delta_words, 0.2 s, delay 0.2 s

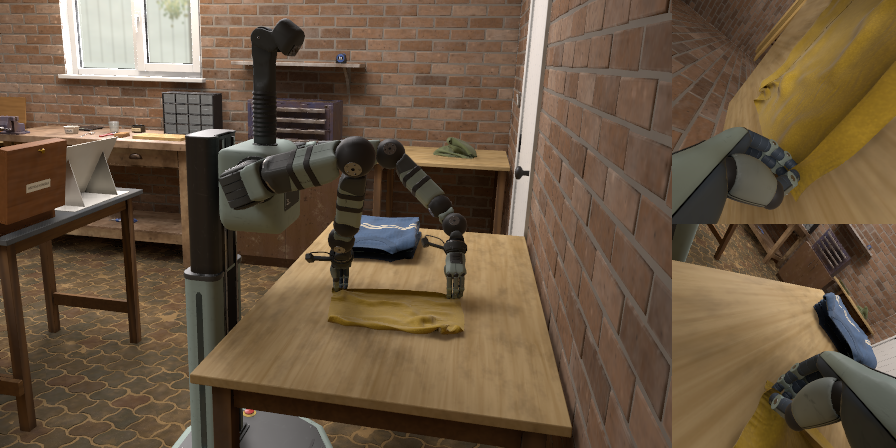R 16 626 1622, 1 100 1, 4 -1 100, 0, tips 14 39 101, 18 50 104, 3 47 103, -10 46 102. L 333 627 1598, 1 100 -3, 7 3 100, 0, tips 15 -38 100, 18 -48 104, 4 -48 103, -10 -46 102. Base. Camera 1438, 1 26 97, 100 -2 0

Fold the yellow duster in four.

R down 3 near 3 tipnear 1t502520489i499481492m501493497r500498500 L left 1 down 3 tipaway 0 open 1t502480489i498517493m500507498r500501500 B500500500
